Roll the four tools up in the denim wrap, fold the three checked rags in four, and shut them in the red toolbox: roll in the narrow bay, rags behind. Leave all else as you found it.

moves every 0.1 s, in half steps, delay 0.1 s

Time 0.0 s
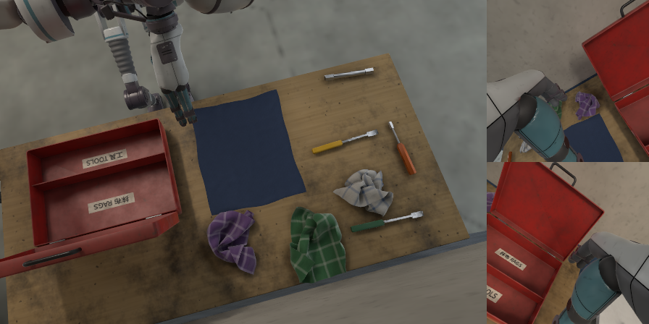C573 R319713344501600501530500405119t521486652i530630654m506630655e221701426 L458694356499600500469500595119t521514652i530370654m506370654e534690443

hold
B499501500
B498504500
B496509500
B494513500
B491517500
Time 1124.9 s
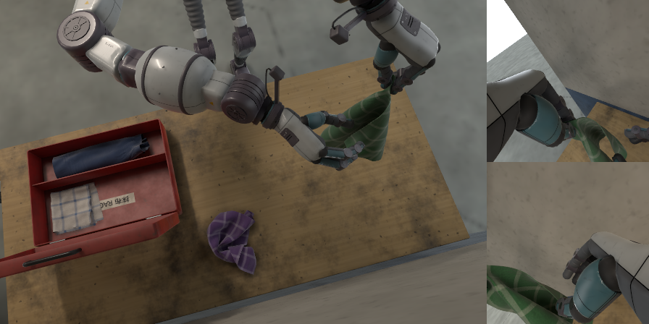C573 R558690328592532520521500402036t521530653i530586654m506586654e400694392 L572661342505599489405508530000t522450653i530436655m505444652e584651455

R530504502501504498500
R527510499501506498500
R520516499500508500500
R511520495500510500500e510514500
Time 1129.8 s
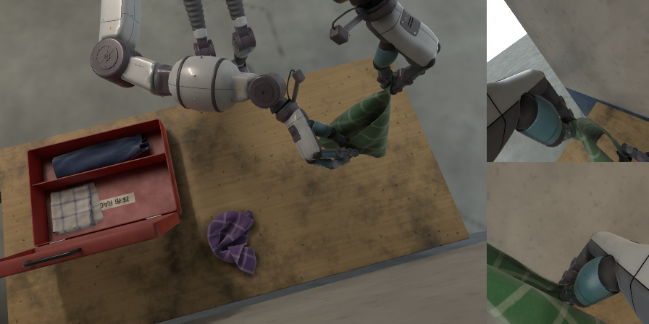C573 R562714327594531488487500401000t521548655i530565656m506562655e407722395 L572662342505599489405508530000t522450653i530436655m505444652e584651455

hold
hold
hold
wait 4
R496496499501502503500 L500500500498504499500
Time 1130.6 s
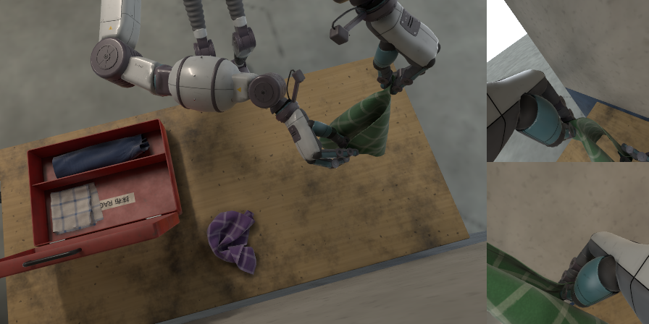C573 R562714327594531488487500401000t522550654i531564655m506559654e407721395 L572662342505599489405508530000t522450653i530436655m505444652e584651455

R488492496501502506500 L503502499498508499500
R476484496501502513500 L506504499499512502500
R467478492502502518500e474444492 L508504498499518502500
R456470489501502523500e470428491 L509504497497524501500
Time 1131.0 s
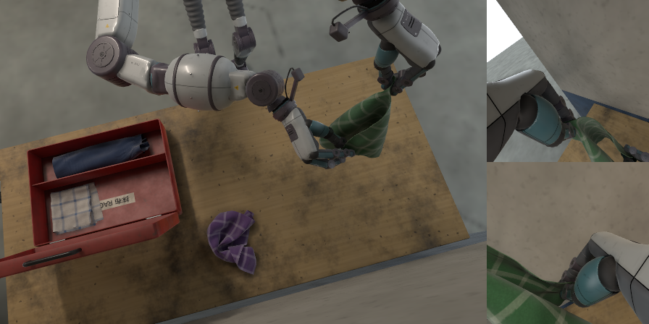C573 R559712326592537487486500401000t522550654i531564655m506559654e406719394 L572662342505599488407508536000t522450653i530436655m505444652e586652456

R450468488502502526500 L511506498496528502500
R449466486502502528500 L512508496496528502500
R449466486504502529500 L512510496496530502500
R451466486504502529500 L512510494496530502500e533514526
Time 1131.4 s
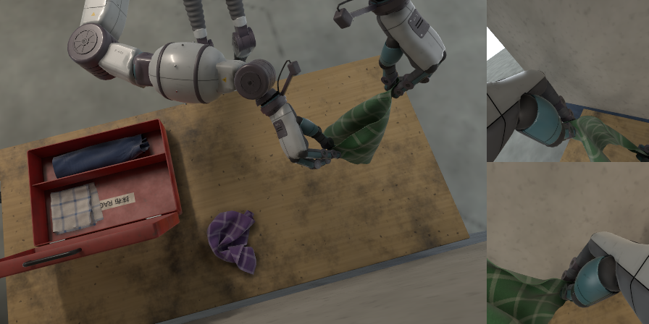C573 R549707323584552486484498401000t522551654i531564655m506559653e400705393 L574663341502599486416509553000t521450653i530436655m505444652e593655461

R453466487502502528500e486432500 L511508495498528503500
R455462488502502528500 L511506495498526503500
R458456490504504529500 L508508496498526503500
R467452494504504529500 L509510494499526502500
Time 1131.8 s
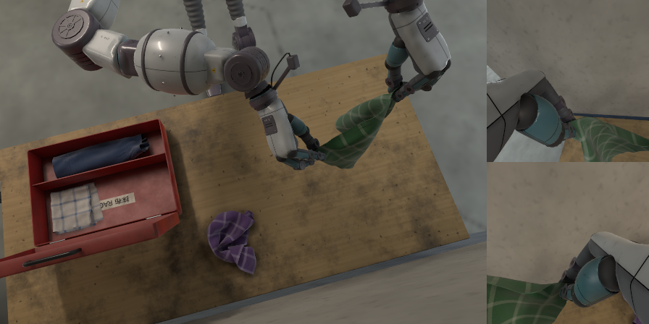C573 R538700321572568485483497401000t522551654i531564655m506559653e397692393 L576665340497599484428509568000t521450653i530436655m505444652e599658465

R475446497504504529500 L509512494499524502500
R477444499503504531500e527430504 L511512495498522503500
R477442499503504531500e530426506 L508512496498522503500
R478442500504504529500e534430507 L508510496499522502500
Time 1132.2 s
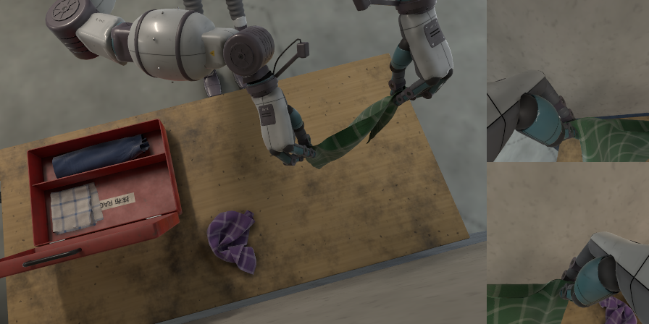C573 R532690320556582485481495402000t522551653i531564655m506558653e400679393 L578667339493598484440509579000t521450653i530436655m505443652e603662467

R478442500504506529500m501492496e540434508 L506512495499522502500
R477444499504506529500e542438510 L506512495499522502500
R480442498504504529500e540438513 L506510495498522503500
R480450501503504527500 L508512496499520502500
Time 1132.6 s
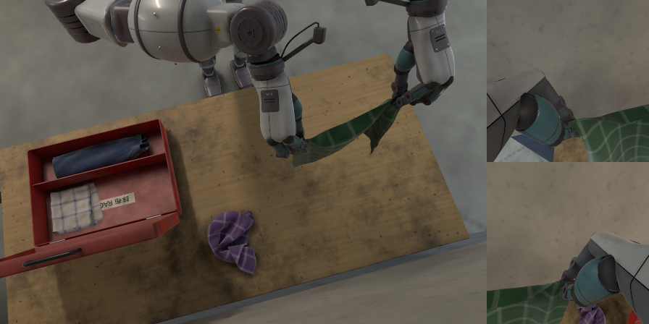C573 R527679319538592485479493402000t522551653i531564655m506558653e407666395 L579669338490598485453509588000t521450653i530436655m505443652e605665469

R483456500503504524500 L508508496499516502500
R487470501502502518500 L502506497499512502500
R491482499501502513500 L501506498499508502500
R497490498 L499502497
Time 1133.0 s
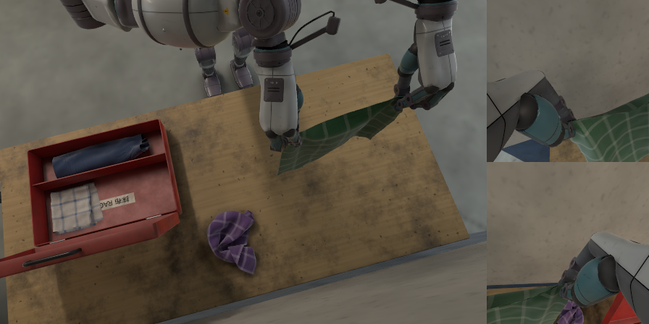C573 R523671320523596487478492403000t522552653i531565656m506558653e414657397 L580671337488598485463509592000t521450653i530436655m505443652e607668470

hold
hold
hold
hold
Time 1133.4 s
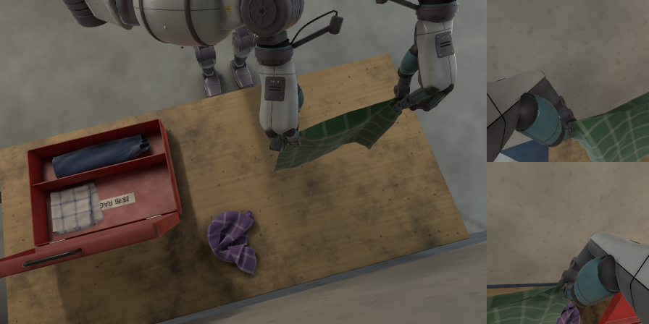C573 R523671319522597486478491403000t522552653i531565656m506558653e415656398 L580671337487598485464509593000t521450653i530436655m505443652e607669470

hold
hold
hold
hold
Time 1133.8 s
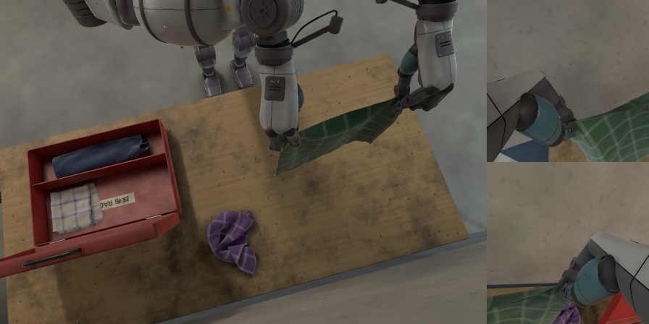C573 R523671319522597486478491403000t522552653i531565656m506558653e415656398 L580671337487598485463509593000t521450653i530436655m505443652e607669470

R500504500 L500504500
R500516500e505540489 L500516500e499534487
R501532498e512578479 L501530498e497568476
R502552494502500501500e518606474 L502550494503500499500e494592469
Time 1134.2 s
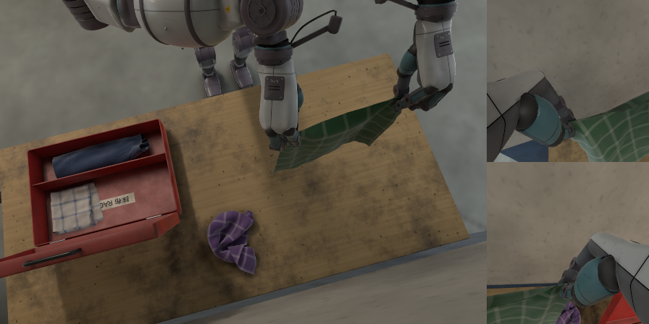C573 R522672320522597486478491403000t522552653i531565656m506558653e415658397 L579673338487598485464509593000t521450653i530436655m505443652e607671469

R503550492e518602478 L503550492e493590471
R501562498502500501500e518608478 L499560497e495596472
R499558502e517602483 L499556502e496592478
R501546503e516584487 L498544503e496576481
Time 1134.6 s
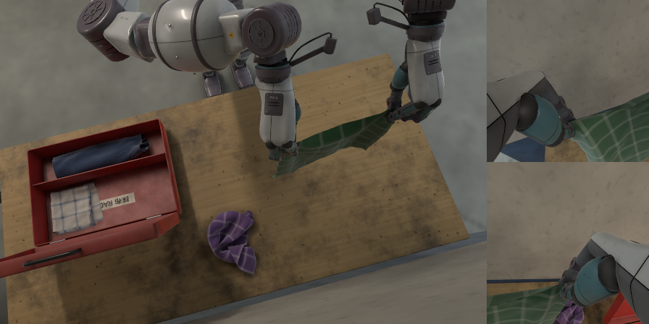C573 R523684319522597487478492403000t522552653i531565656m506558653e418680392 L580685336487598486463508593000t521450653i530436655m505443652e606690464

R501542503e515578489 L499540502e495570482
R501546503e517578490 L499544502e495570482
R501548498e517580490 L501548498e494572484
R501542498e516570491 L501544498e496564485
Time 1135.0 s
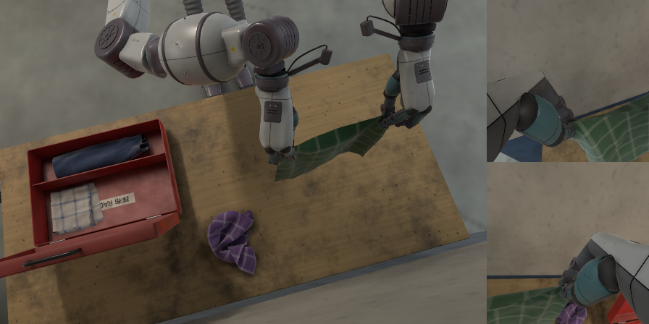C573 R523693319522597487478492403000t522552653i531565656m506558653e421697390 L580694337487598486464509593000t521450653i530436655m505443652e605706460

R502544501e516570491 L500544500e496564485
R501544503e517574493 L499542502e494566484
R499546502e520578492 L499544502e493570483
R500544500e522576493 L498542499e491568482
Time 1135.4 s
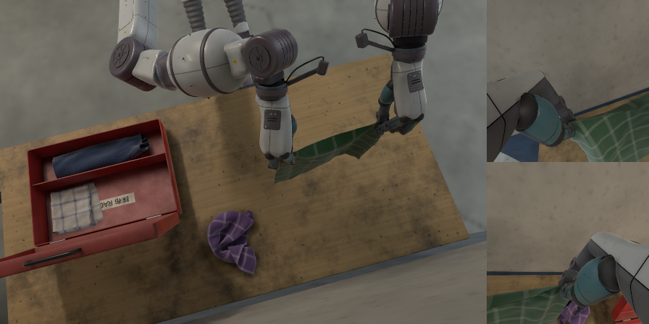C573 R523704319522597487478492403000t522552653i531565656m506558653e425716387 L580704337487598486464509593000t521450653i530436655m505443652e604723456

R500542500e525578493 L500542500500500500500e491568482
R502536501e529574493 L500534500e489564478
R501524503e532564496 L501522503e486554478
Re530544499 Le482534480
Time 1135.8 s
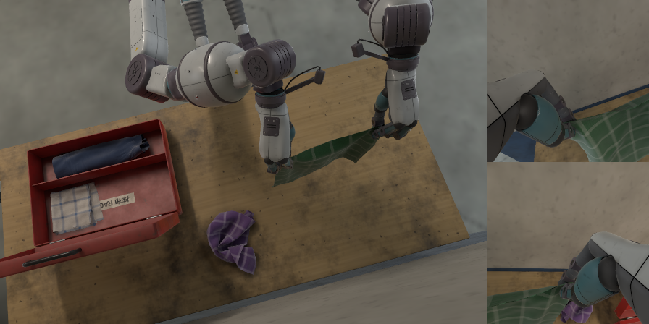C573 R523711319522597487478492403000t522552653i531565656m506558653e429728386 L580711337487598485463509593000t521450653i530436655m505443652e603733453

L498498503
R499498502
L499502502
hold
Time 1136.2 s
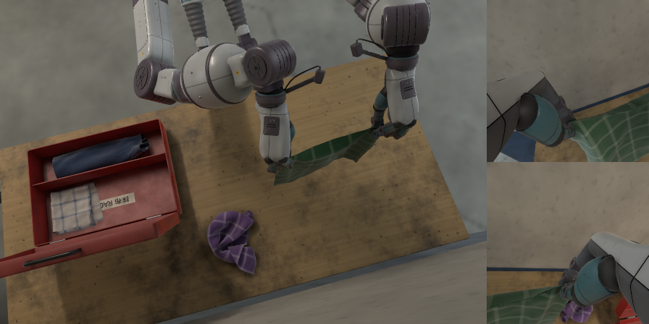C573 R522710320522597487478492403000t522552653i531565656m506558653e433733386 L580711337487598485464509593000t521450653i530436655m505443652e601738450

hold
hold
hold
R499500502498500499500
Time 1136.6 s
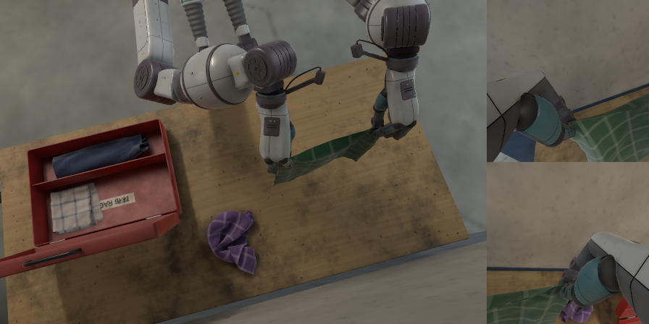C573 R523711319522597487478492403000t522552653i531565656m506558653e433734386 L580711337487598486463509593000t521450653i530436655m505443652e601738450

hold
hold
hold
hold
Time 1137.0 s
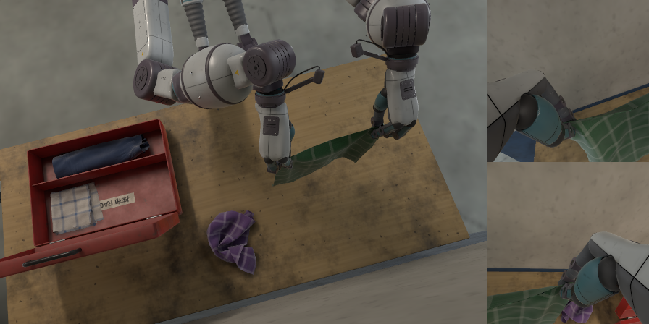C573 R522711319522597486478491403000t522552653i531565656m506558653e433734386 L580711337487598486464509593000t521450653i530436655m505443652e600738450

hold
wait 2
R501504496 L501506496
R501510491499498502500 L501512491498500499500
R501522481499496502500 L501522484
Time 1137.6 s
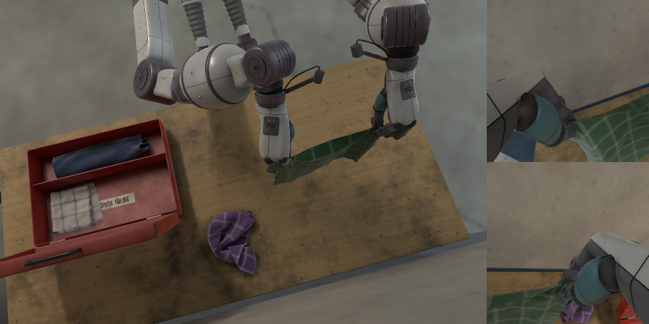C573 R522711319522597486478491403000t522552653i531565656m506558653e433734386 L580712337487598486464509593000t521450653i530436655m505443652e600738450

R499532473497494501500 L504530476496500499500
R498540467496492499500 L504538469496500499500
R499544466494492501500 L506544467496500499500
R500546468494492501500 L503546471494500498500
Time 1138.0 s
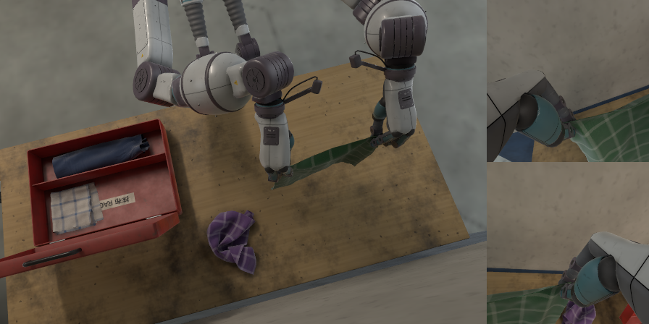C573 R523716314522596485482489402000t522552653i531564656m506558653e431738386 L581717332488598483463511592000t521450653i530436655m505443652e600741450

R497544476494494501500 L503548478494500498500
R496546492492494502500 L501546496492500497500
R493546510490496500500 L495544511492500497500
R492546526490498500500 L492544526492500497500
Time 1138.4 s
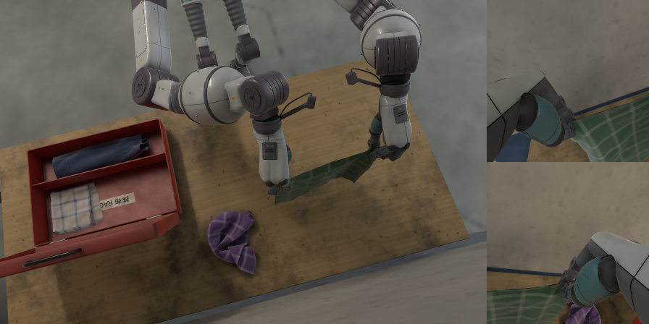C573 R522725309522596482487485402000t522552653i531564655m506558653e428744386 L581727328489597480464515592000t521450653i530436655m505443652e600748451

R491542535492500502500 L489544534492500497500
R489542541493500503500 L489544541494502498500
R488540543494500501500 L488542543494502498500
R488540543494500501500e465538508 L489538544496500499500
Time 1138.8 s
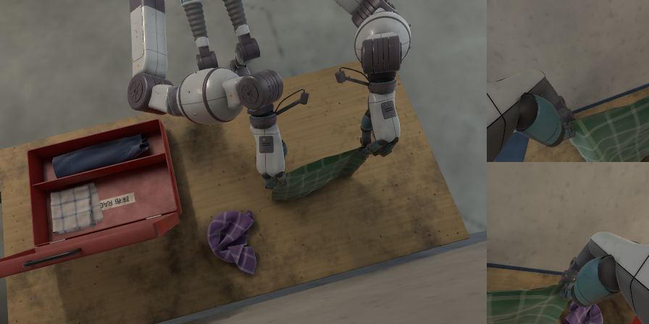C573 R520734316521595476487478403000t522552653i531564655m506558653e421754387 L579736334492596474464521591000t521450653i530436655m505443652e605758458

R488540543e468532507 L487538544496500499500
R487538544497500501500e470530508 L487536544497500498500
R488536545496500502500 L487540544497500498500
R487536544496500502500 L488538545
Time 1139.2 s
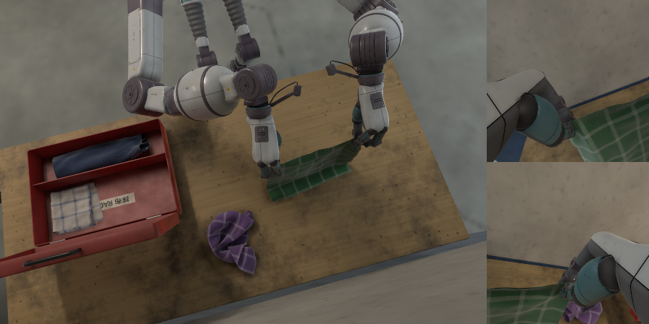C573 R518742324521594473487475404000t522552653i531564655m506558653e415762389 L576743343493595470464525590000t521450653i530436655m505443652e609767467

R489538544496500502500 L488540545497502501500e521528546
R488540543497500501500 L487538544496502499500e521526546
R488538545497500501500 L487538544e519526547
R488538545497500501500 L487538544498500499500
